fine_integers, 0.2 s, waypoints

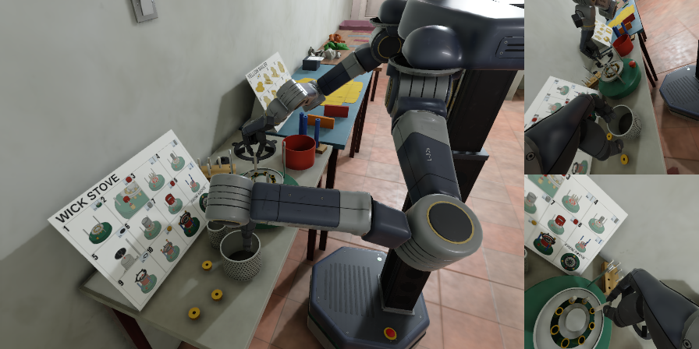R 470 34 186, 2 -1 -100, 98 -20 3, 0, tips 15 36 124, 16 55 125, 7 45 63, -10 43 56, -22 41 51. L 405 400 204, 0 0 -100, -25 97 0, 39, tips 15 -20 124, 23 -73 126, 6 -74 126, -10 -40 65, -21 -39 60. Base. Camera 265 828 700, 18 -78 -59, -98 -20 -4
47003,3442,18626,24113,19772,204,0,1515,3567,12408,1620,5482,12528,674,4549,6253,-994,4323,5576,-2166,4148,5115,40459,40010,20361,-4010,31121,-25,3887,1479,-1969,12438,2332,-7325,12561,619,-7387,12563,-955,-4015,6549,-2126,-3880,5966,0,0,0

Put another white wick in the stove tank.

47068,3445,17466,24037,19856,245,0,1603,4525,12126,1780,4412,12138,672,4500,6261,-1025,4268,5587,-2078,4020,5257,40461,40076,20327,-3983,31125,-16,3977,1438,-1923,12436,2328,-7304,12557,623,-7400,12568,-959,-4020,6416,-2105,-3880,5968,31,-61,4
